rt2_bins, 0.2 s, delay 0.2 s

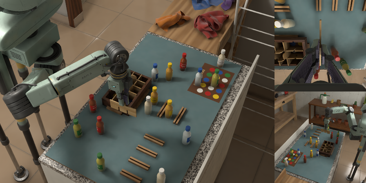R 590 -3 190, 6 -1 -100, 0 -100 1, 3. Base. Camera 1096 -781 1273, -33 58 -74, 87 49 0

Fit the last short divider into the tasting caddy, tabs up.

0 107 156 126 128 126 127 255 128 128 128
